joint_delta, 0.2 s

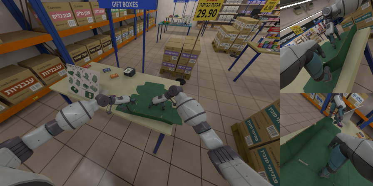R joints 48 23 -33 85 66 -80 -58, 681 -66 801, 2 0 -100, 5 100 0, 70, tips 20 -3 153, 19 119 154, 9 54 92. L joints 37 51 -39 105 78 -34 -32, 642 167 840, 22 -28 -93, -55 75 -36, 24, tips 24 -27 133, 25 -89 135, 9 -54 93. Torso joints 522. Base. Head 8 45. Camera 162 12 1499, 70 10 -71, 14 -99 0

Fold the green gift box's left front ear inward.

R497499499490500504491497t501502500i502497502m500500499 L562459480442627419340499t500499500i500500500m500500500 T498 B500500500
